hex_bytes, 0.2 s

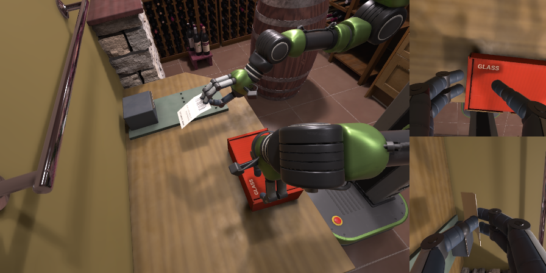R -44 415 463, -91 12 -39, -12 -99 -3, 0, tips 0 -6 143, 12 5 146, -12 5 146. L 82 459 208, -3 100 -1, -25 0 97, 39, tips 0 29 145, 12 -28 146, -12 -27 146. Base. Camera 1410, -10 78 61, 99 12 0

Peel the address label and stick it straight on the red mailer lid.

9FB7AC6F683D7F6809FFF800800800800800800800800800800800800800800800AEC800800800800800800800800800800800800
